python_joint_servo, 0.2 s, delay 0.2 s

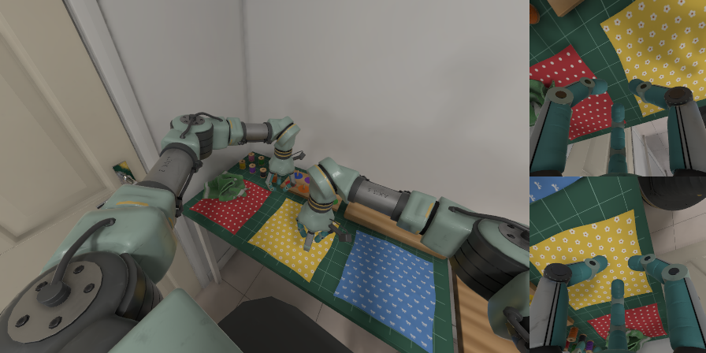R joints 85 -10 -95 75 -125 102 101, 447 154 919, -2 1 -100, -68 73 2, 30, tips 0 -23 147, 20 12 147, -20 11 147. L joints 90 44 -102 73 -117 94 -82, 586 357 920, 1 4 -100, 12 -99 -4, 30, tips 0 24 147, 20 -12 146, -20 -11 146. Torso joints 394. Base. Head 37 39. Camera 95 55 1440, 61 47 -63, 61 -80 0
right.servo_j([1.478, -0.172, -1.650, 1.311, -2.181, 1.778, 1.754])
right.gripper.move(0.030)
right.move_thumb(0.000, -0.023, 0.147)
right.move_index(0.020, 0.012, 0.147)
right.move_middle(-0.020, 0.011, 0.147)
left.servo_j([1.575, 0.764, -1.786, 1.268, -2.047, 1.648, -1.438])
left.gripper.move(0.030)
left.move_thumb(0.000, 0.024, 0.147)
left.move_index(0.020, -0.012, 0.146)
left.move_middle(-0.020, -0.011, 0.146)
torso.move(0.394)
base.move(0.000, 0.000, 0.000)
head.move(0.650, 0.682)

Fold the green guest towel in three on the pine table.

right.move_middle(-0.020, 0.012, 0.147)
left.servo_j([1.601, 0.807, -1.839, 1.270, -2.037, 1.616, -1.786])
left.move_thumb(0.000, 0.023, 0.147)
left.move_index(0.020, -0.011, 0.146)
left.move_middle(-0.020, -0.012, 0.146)
head.move(0.649, 0.682)
